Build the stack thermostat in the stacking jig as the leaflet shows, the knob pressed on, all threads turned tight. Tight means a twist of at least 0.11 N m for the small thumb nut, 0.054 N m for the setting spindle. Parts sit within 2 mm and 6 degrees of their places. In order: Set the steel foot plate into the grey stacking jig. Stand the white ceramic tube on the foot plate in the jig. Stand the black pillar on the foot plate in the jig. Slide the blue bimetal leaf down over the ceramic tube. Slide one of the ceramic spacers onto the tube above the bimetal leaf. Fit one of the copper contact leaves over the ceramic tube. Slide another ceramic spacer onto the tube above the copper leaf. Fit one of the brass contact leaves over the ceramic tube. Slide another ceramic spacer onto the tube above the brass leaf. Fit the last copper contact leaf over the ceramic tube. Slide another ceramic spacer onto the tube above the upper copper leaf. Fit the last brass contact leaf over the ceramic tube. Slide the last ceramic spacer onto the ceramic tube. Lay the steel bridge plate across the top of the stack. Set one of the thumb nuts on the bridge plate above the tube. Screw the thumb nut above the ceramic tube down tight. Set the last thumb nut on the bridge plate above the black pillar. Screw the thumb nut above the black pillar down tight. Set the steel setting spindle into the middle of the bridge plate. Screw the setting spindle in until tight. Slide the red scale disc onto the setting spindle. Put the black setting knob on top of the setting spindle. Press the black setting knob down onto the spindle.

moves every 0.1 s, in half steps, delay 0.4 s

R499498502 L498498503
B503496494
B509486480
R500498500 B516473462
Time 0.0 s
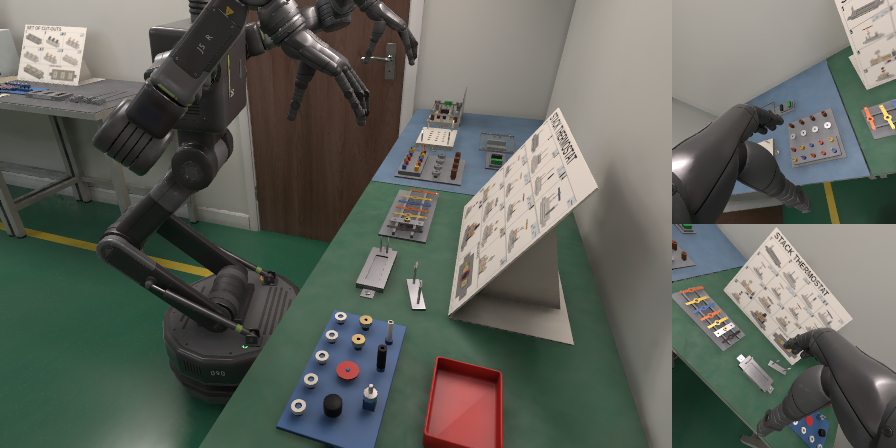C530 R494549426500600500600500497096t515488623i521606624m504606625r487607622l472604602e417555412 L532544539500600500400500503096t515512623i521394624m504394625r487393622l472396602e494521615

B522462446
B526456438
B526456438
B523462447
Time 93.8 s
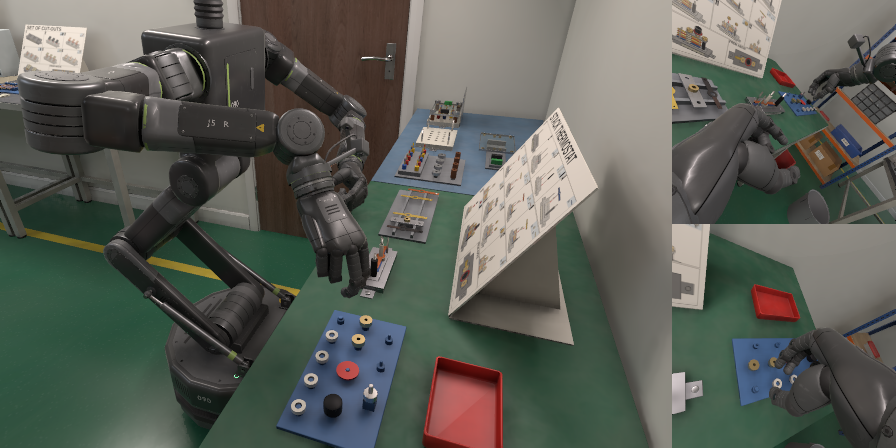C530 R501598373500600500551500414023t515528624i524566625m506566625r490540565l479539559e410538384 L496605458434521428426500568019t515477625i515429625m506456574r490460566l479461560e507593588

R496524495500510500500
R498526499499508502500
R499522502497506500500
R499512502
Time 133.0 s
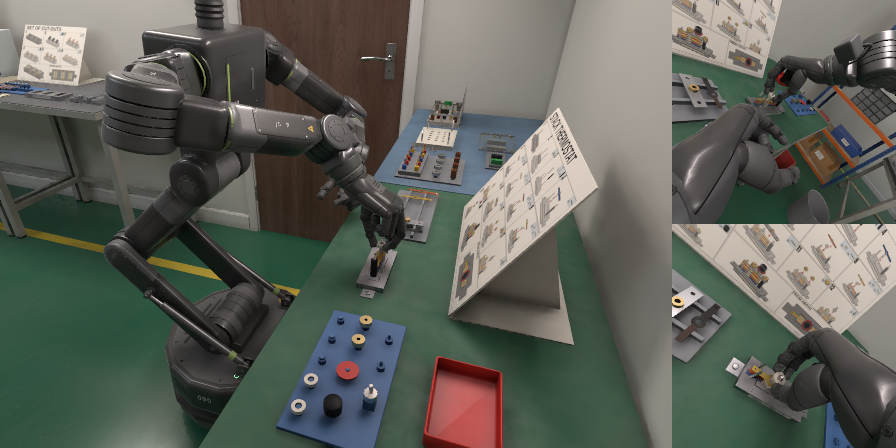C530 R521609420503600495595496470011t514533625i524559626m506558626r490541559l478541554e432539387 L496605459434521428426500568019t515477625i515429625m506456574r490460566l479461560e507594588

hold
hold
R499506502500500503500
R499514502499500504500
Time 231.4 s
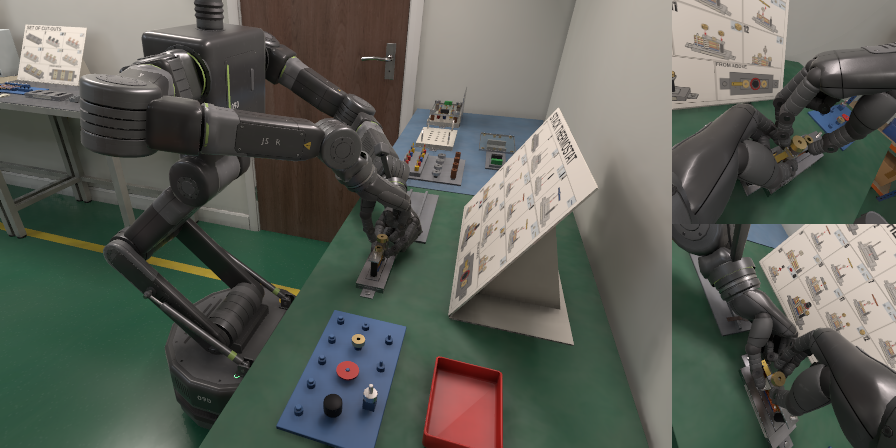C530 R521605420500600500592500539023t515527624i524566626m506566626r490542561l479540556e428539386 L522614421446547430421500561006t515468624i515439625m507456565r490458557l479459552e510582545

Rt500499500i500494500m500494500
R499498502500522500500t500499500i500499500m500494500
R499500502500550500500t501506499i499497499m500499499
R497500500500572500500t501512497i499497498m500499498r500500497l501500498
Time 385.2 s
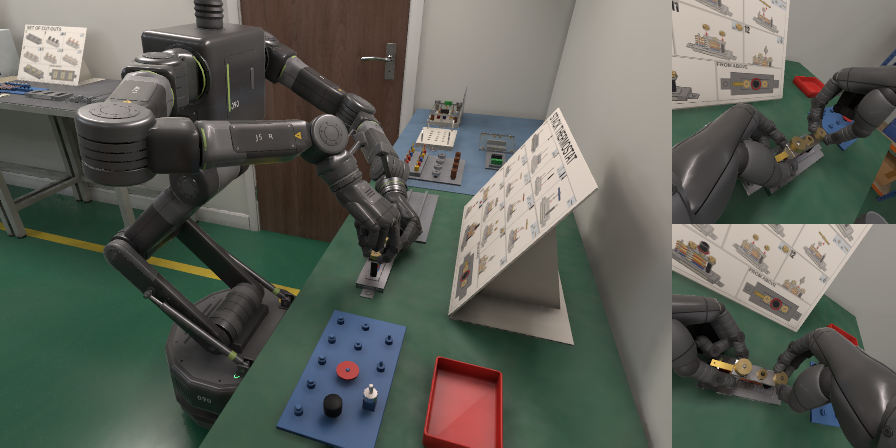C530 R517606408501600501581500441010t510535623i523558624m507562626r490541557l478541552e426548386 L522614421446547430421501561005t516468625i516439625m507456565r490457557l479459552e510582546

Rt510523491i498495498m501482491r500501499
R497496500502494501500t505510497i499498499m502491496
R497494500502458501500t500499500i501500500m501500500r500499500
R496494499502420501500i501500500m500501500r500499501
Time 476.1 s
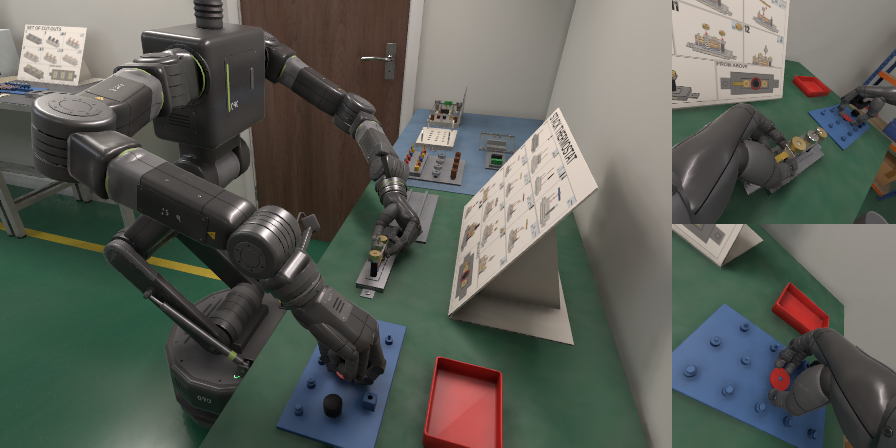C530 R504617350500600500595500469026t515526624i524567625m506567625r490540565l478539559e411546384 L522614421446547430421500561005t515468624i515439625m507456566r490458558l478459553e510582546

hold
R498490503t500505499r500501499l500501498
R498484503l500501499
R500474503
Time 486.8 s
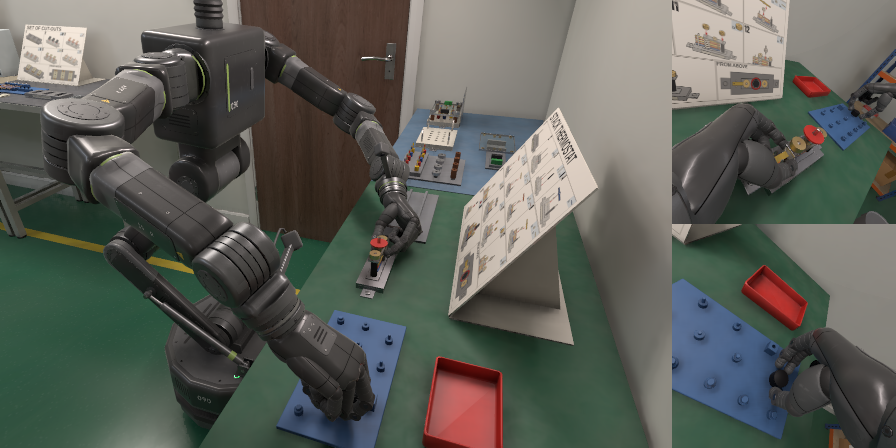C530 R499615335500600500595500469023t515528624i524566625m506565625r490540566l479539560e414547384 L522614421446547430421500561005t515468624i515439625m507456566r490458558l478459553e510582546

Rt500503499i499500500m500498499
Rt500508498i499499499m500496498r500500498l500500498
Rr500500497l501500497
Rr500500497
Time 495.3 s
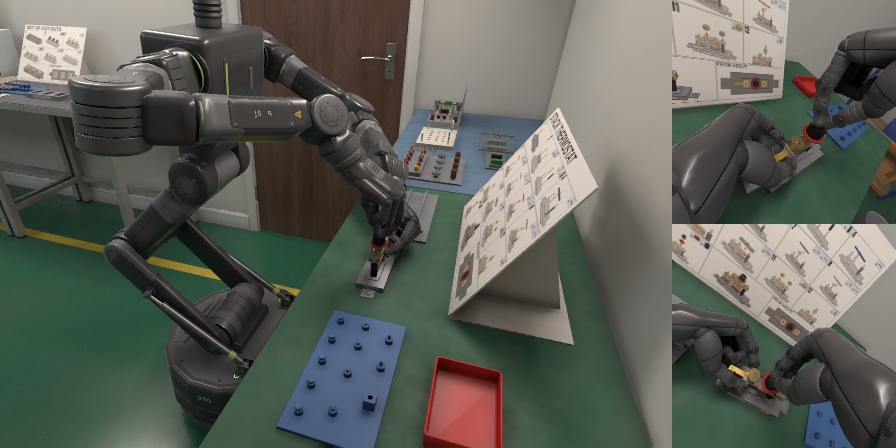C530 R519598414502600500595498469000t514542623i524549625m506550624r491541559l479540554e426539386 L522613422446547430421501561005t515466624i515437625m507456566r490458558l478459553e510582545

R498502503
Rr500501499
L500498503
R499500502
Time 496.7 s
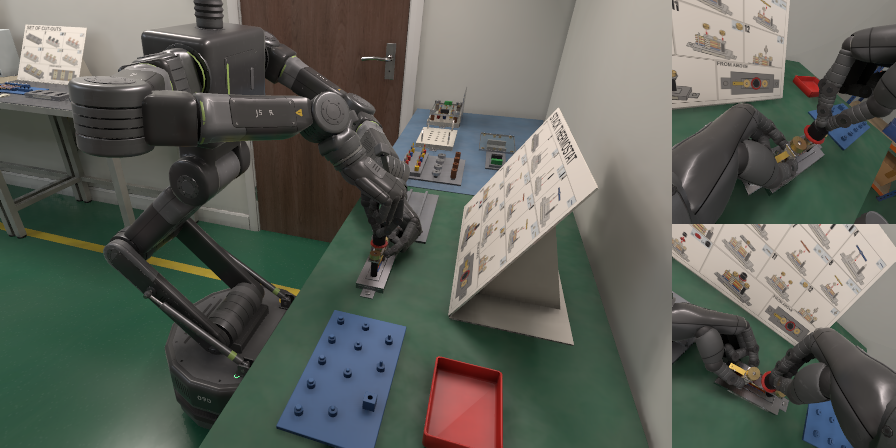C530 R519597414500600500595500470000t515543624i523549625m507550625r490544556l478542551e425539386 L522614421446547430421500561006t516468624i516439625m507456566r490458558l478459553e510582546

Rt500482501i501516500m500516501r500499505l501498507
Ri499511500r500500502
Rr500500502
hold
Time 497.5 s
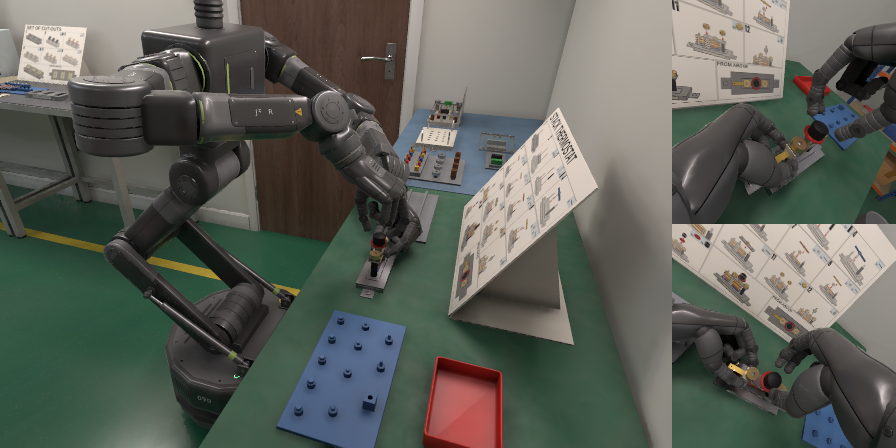C530 R519597413500600500595500470029t515525624i523569626m506569625r490541564l479539559e425539386 L522614421446547430421500561006t516468625i516439625m507456566r490458558l478459553e510582546

R499512504
R499520502498502499500
R500522500t500501500i500498500m500498500
R499516502t500505500i500494500m500495500
R500508503
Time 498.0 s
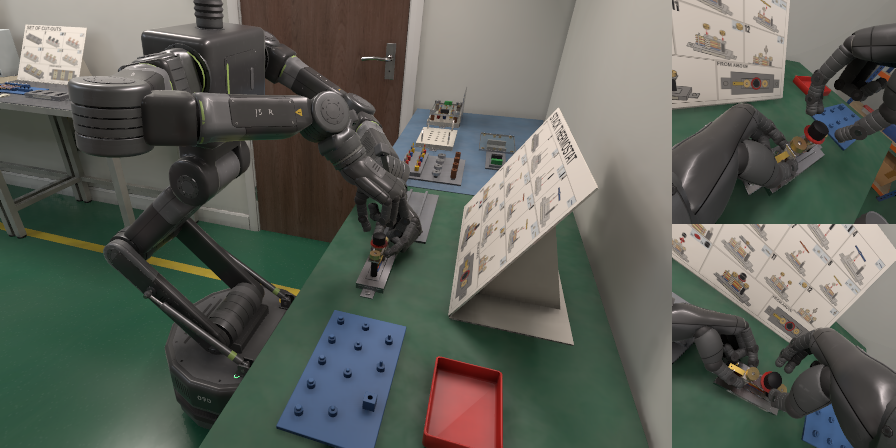C530 R519598414500600500595500470030t515524624i524569626m506569625r490541566l479539560e425539386 L522614421446547430421501561006t516468625i516439625m507456566r490458558l478459553e510582546

Rt500504500i500494500m500495500
Rt500504500i500494500m500495500
Rt500499500i500494500m500495500
Rt500501500i500498500m500499500
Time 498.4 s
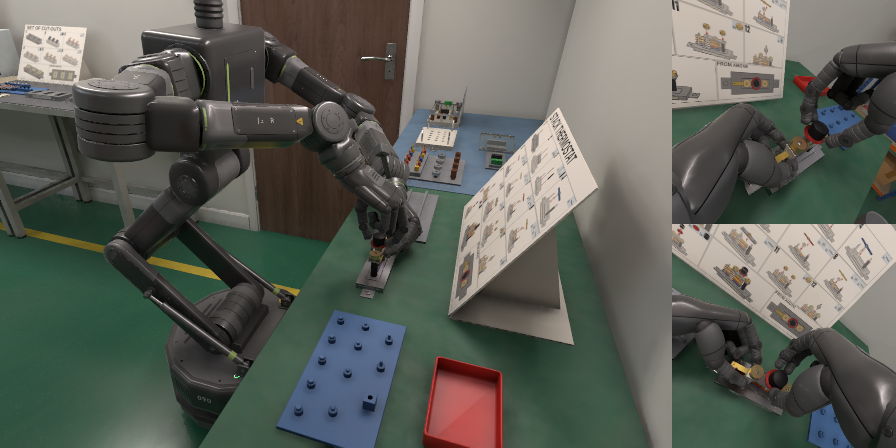C530 R519601414500600500595500469022t515528624i524564626m506565625r490541566l479539560e426540386 L522614421446547430421500561006t516468625i516439625m507456566r490458558l478459553e510582546

Rt501506498i499497498m500498498r500500499l500500499
Rt501508498r500500497l500500497
R498496503t501508499i499496499m500497499l501500497 Lt498494498i501504499
R499490502t500507499r500500497
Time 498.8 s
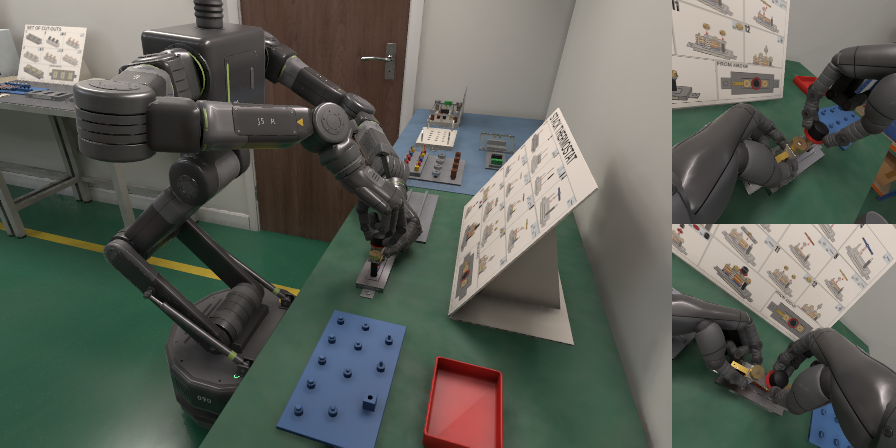C530 R519601414500600500595500469019t515527625i524561626m506561626r490541566l479539560e426540386 L522614421446547430421500561006t516468625i516439625m507456566r490458558l478459553e510582546

R499490502i500495499r500500497l501500498
Rl500500498
hold
Rr500501498l500501498
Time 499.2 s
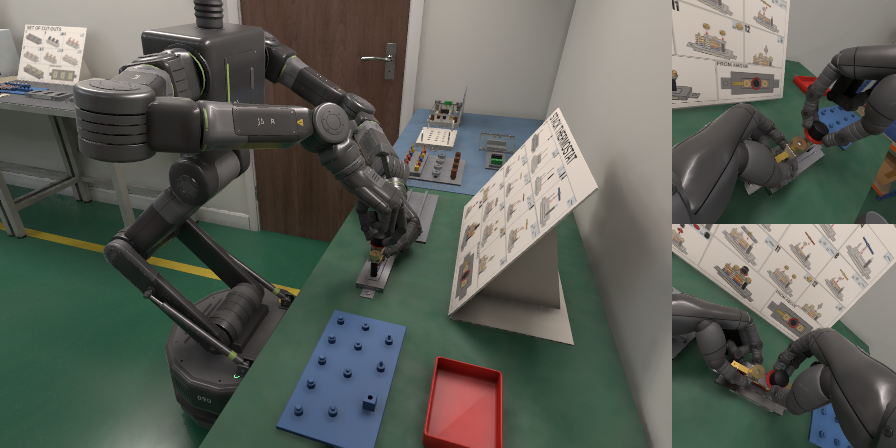C530 R519601414500600500595500469017t515529625i524562626m506562626r490540563l479539557e426540386 L522614421446547430421500561006t515468624i516439625m507456566r490458558l478459553e510582546

hold
R499496502
R499500502
Rt500504499i499497499m500498499
Rt500501500i500499500m500499500
Rt500499500i500501500m500501500
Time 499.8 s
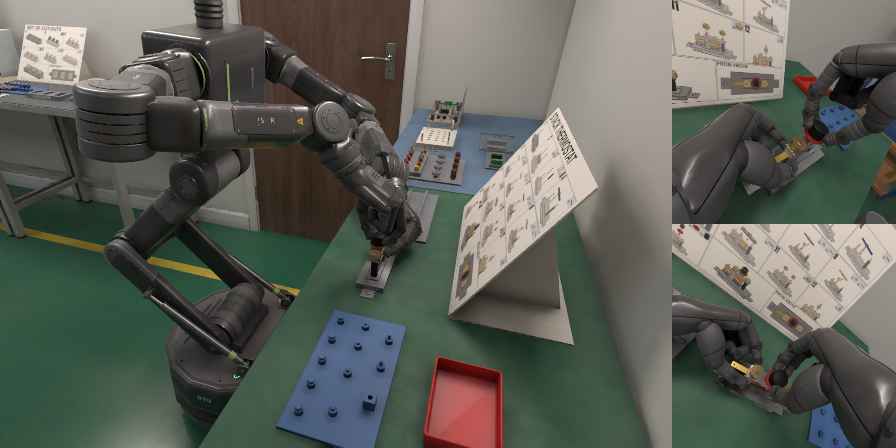C530 R519601414500600500595500469017t515529625i525561626m506561626r491541559l479540554e426540386 L522614421446547430421500561006t515468624i516439625m507456566r490458558l478459553e510582546

Rt500499500i500502500m500502500
Rt500498500i500502500m500503500 Lt499496499i500502499
Rt500497500i500503500m500503500 L499496502t500499500i500501500
R498492503t500493500i500509500m500507500r500500502l500500502 Lt500501500i500499500
R498478503t500495499i499508499m500507499r500499504l500500503 Lt500502500i500499500
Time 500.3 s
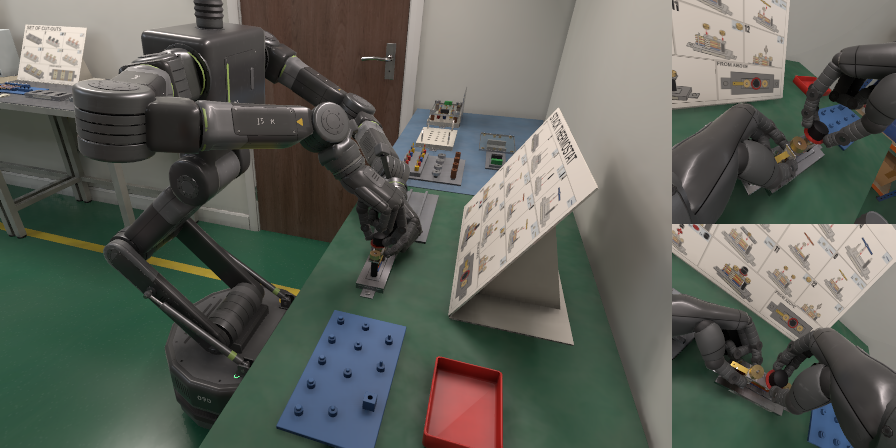C530 R519601413500600500595500469021t515528625i525563626m506563626r491541559l479540554e426540386 L522614421446547430421500561006t515468624i516439625m507456566r490458558l478459553e510582546

R495458504r500499504 Lt500502500i500498500
R485440507t500500499i500501500m500502500r500499504e484478498 L498494503t500502500i500497500
R471424513t500501500l500500502 L500492507t500508500i500492500m500500502r500500502l500500502
R450408518 L507486517i499492501r500502503l500500503
R443408521r499500501 L517480527m500500506r500502504
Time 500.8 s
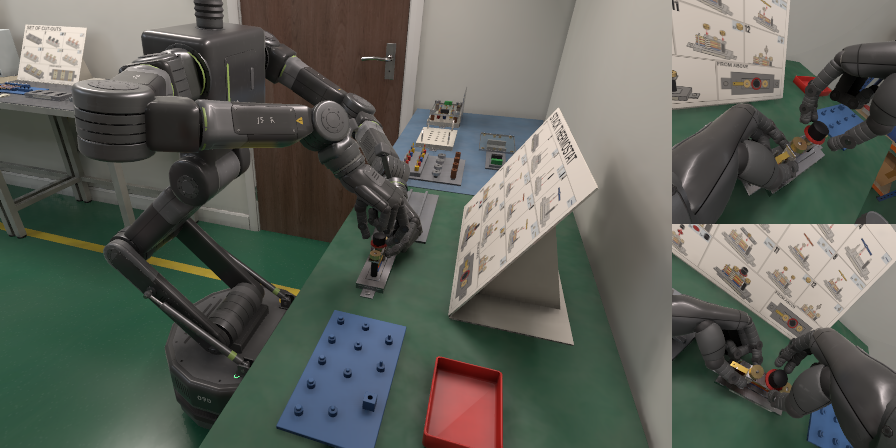C530 R519599413500600500595500469034t515522624i524571626m506570625r491540562l479540556e425540386 L523614421446547430421500561009t516471624i516438625m507456566r490458558l478459553e510582545

R451426517l500499502 L526470536i499497500m499500506r500502503
R468454514l500499501 L528462543m499500505r500500502l500500502
R485478507 L535454547r500500502
L538440550r500500502
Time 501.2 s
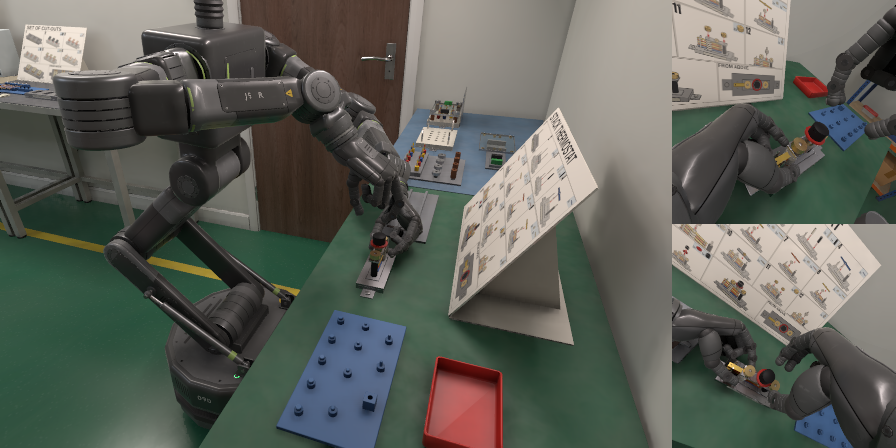C530 R513585416501600500595499469034t515522624i524571626m506572626r491540565l479540558e418535385 L524613423446547430421500561020t515478624i515430626m507456568r490460561l478459556e511581548

L540422554m500500501r500500502l500501501e530458551
L537414554r500499502l501502502
L529430545r500499501
L516456529
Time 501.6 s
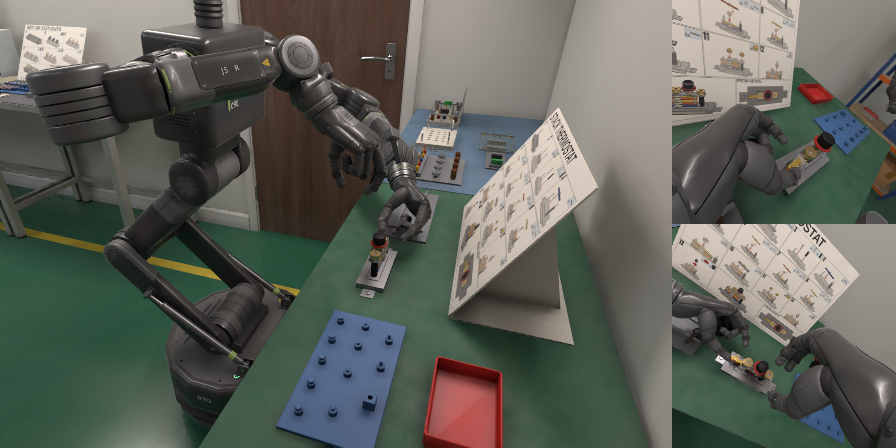C530 R507577417500600500595499469034t515523624i524571626m506572626r490540566l478539559e416535385 L529607429446547430421500561022t515479624i515428625m506456573r490460564l478459557e514579554

L505480514
hold
L499496502
hold
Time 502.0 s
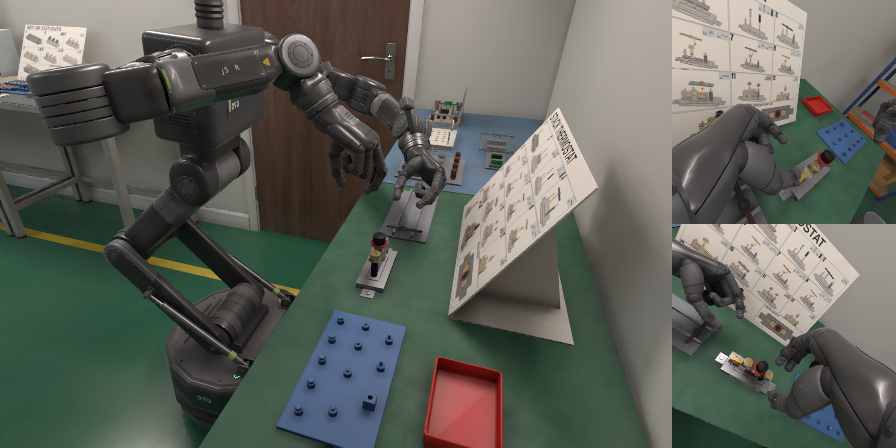C530 R507577417500600500595500469034t515523624i524571626m506572626r490540566l478539559e416535385 L537592439446547430421500561022t515479624i515427625m506456574r490460566l479461560e520571564

hold
hold
hold
hold
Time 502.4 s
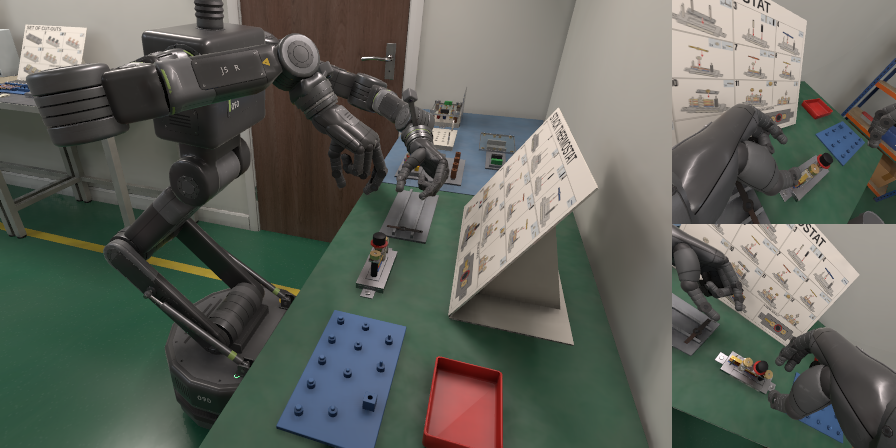C530 R507577417500600500595500469034t515523624i524571626m506572626r490540566l478539559e416535385 L537591440446547430421500562022t515479624i515427625m506456574r490460566l479461560e520571564

L499498502
hold
hold
hold
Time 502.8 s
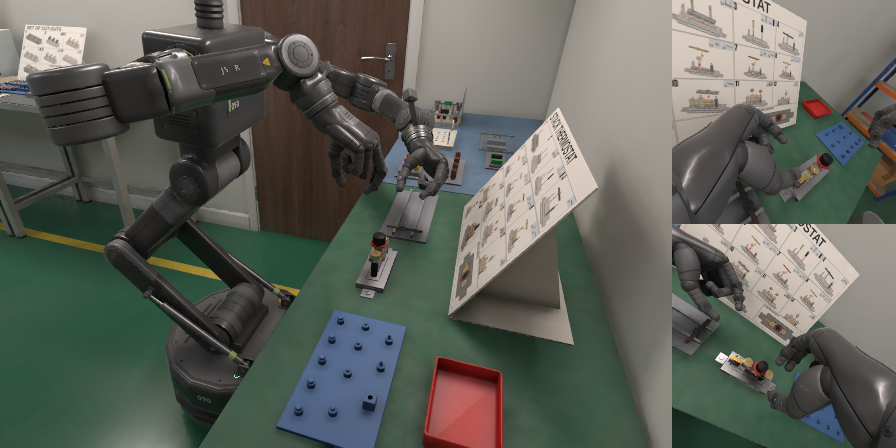C530 R507577417500600500595500469034t515523624i524571626m506572626r490540566l478539559e416535385 L537591440446547430421500562022t515479624i515427625m506456574r490460566l479461560e520571564

hold
hold
hold
hold
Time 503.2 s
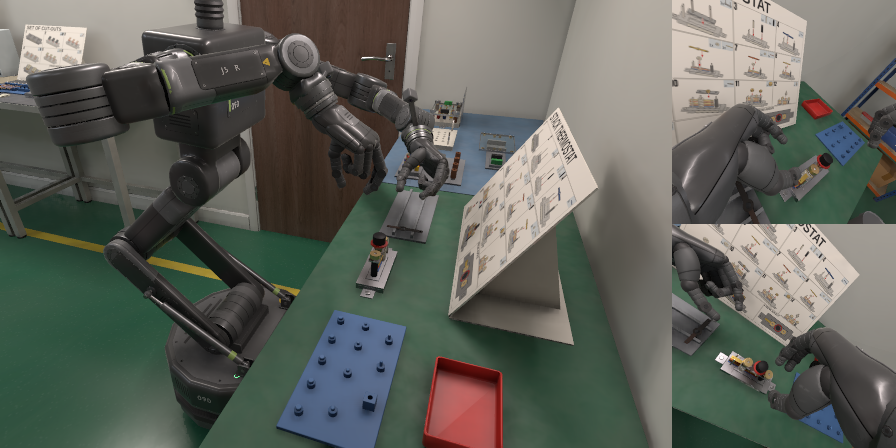C530 R507577417500600500595500469034t515523624i524571626m506572626r490540566l478539559e416535385 L537591440446547430421500562022t515479624i515427625m506456574r490460566l479461560e520571564

done
